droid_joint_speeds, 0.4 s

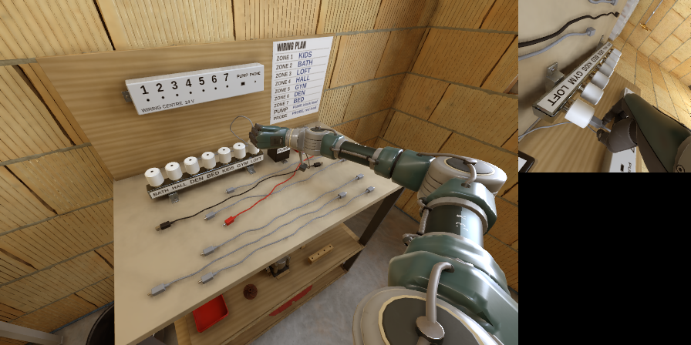R joints 67 79 -77 88 4 25 -7, 654 -375 144, 99 -6 -12, 6 100 0, 0, tips 15 38 123, 15 60 126, 7 44 67, -10 41 60, -21 40 55. Torso joints 647. Base. Head -33 41. Camera 123 -50 497, 64 -41 -65, -54 -84 0

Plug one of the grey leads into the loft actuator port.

[0.00, 0.01, 0.00, 0.02, 0.00, -0.02, 0.00, 0.83, -0.001, -0.010, 0.001, -0.001, 0.011, -0.004, 0.000, 0.001, 0.007, -0.001, -0.001, 0.006, -0.001, 0.000, 0.006, 0.001, 0.000, 0.000, -0.003, 0.00, 0.00]
